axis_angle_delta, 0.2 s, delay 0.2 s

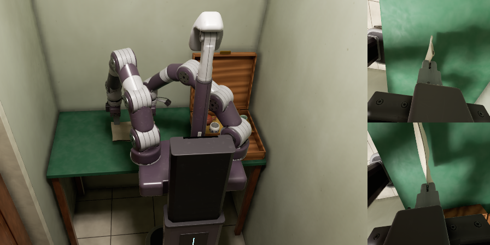R 382 154 185, 0 0 -100, 100 -1 0, 2. L 386 325 185, 0 0 -100, 100 0 0, 2. Base. Camera -945 212 1350, 74 -13 -66, -12 -99 6

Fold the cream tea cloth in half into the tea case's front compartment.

right position: -0.2 -1.0 0.2; gripper: 0.0
left position: -0.2 -1.0 0.2; rotation: 0.84 -0.54 -0.11 0.1; gripper: 0.0
base: 0.0 0.0 0.0
